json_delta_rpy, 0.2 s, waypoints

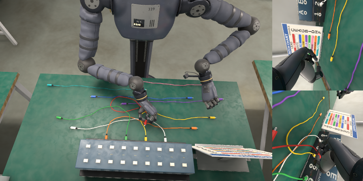R 498 22 884, 65 -25 -71, 25 96 -11, 2, tips 17 35 106, 18 59 108, 7 45 62, -10 43 56, -22 42 51. L 386 389 909, 20 67 -72, -96 28 0, 9, tips 18 -30 106, 17 -65 108, 7 -43 74, -10 -41 66, -21 -39 60. Base. Camera 791 -37 1760, -49 1 -87, -2 100 2

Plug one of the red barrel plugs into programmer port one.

{"right": {"position": {"x": 10.2, "y": 52.4, "z": -2.5}, "rotation": {"roll": 0.2, "pitch": 0.6, "yaw": 6.2}, "grip": 0.00, "thumb": {"thumb_x": 3.7, "thumb_y": 19.9, "thumb_z": -12.9}, "index": {"index_x": 4.6, "index_y": -19.4, "index_z": -14.1}, "middle": {"middle_x": 0.0, "middle_y": 0.0, "middle_z": 0.1}, "ring": {"ring_x": -0.2, "ring_y": -0.5, "ring_z": -0.9}, "little": {"little_x": 0.8, "little_y": -0.3, "little_z": -0.6}}, "left": {"position": {"x": 0.0, "y": 0.0, "z": -0.1}, "thumb": {"thumb_x": 0.5, "thumb_y": -0.4, "thumb_z": 0.3}, "index": {"index_x": -0.3, "index_y": 1.0, "index_z": -0.1}, "middle": {"middle_x": 0.0, "middle_y": 0.0, "middle_z": 0.1}, "little": {"little_x": 0.3, "little_y": -0.1, "little_z": 0.1}}, "base": {"forward": -0.1, "left": 0.0, "turn_left": 0.0}}
